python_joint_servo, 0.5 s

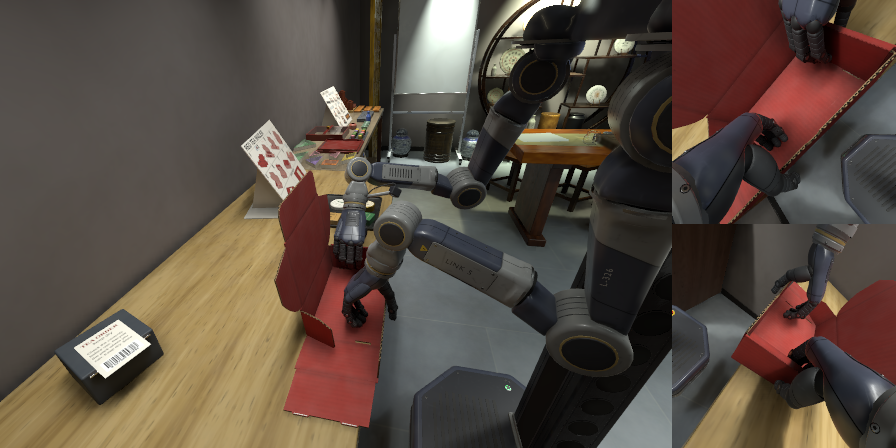R joints 18 24 -32 78 48 -88 -75, 444 -64 828, 0 0 -100, -2 100 0, 4, tips 15 39 123, 21 57 124, 4 58 123, -13 59 121, -28 58 109. L joints -18 2 2 105 -1 -90 4, 372 112 828, -34 7 -94, -92 18 35, 50, tips 15 -14 124, 21 -80 125, 4 -79 126, -13 -80 122, -28 -81 109. Torso joints 636. Base. Camera 334 584 1317, 21 -84 -49, -97 -22 -4
right.servo_j([0.306, 0.414, -0.561, 1.355, 0.844, -1.544, -1.310])
right.gripper.move(0.004)
right.move_thumb(0.015, 0.039, 0.123)
right.move_index(0.021, 0.057, 0.124)
right.move_middle(0.004, 0.058, 0.123)
right.move_ring(-0.013, 0.059, 0.121)
right.move_little(-0.028, 0.058, 0.109)
left.servo_j([-0.316, 0.036, 0.038, 1.827, -0.021, -1.573, 0.078])
left.gripper.move(0.050)
left.move_thumb(0.015, -0.014, 0.124)
left.move_index(0.021, -0.080, 0.125)
left.move_middle(0.004, -0.079, 0.126)
left.move_ring(-0.013, -0.080, 0.122)
left.move_little(-0.028, -0.081, 0.109)
torso.move(0.636)
base.move(0.000, 0.000, 0.000)

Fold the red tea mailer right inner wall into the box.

right.servo_j([0.311, 0.395, -0.563, 1.394, 0.836, -1.561, -1.295])
right.gripper.move(0.000)
right.move_thumb(0.018, 0.067, 0.109)
right.move_index(0.020, 0.041, 0.117)
right.move_middle(0.004, 0.052, 0.120)
right.move_ring(-0.013, 0.057, 0.120)
right.move_little(-0.027, 0.056, 0.109)
left.servo_j([-0.320, 0.025, 0.033, 1.833, -0.028, -1.593, 0.086])
left.gripper.move(0.059)
left.move_thumb(0.015, -0.016, 0.124)
left.move_index(0.022, -0.099, 0.124)
left.move_ring(-0.013, -0.080, 0.121)
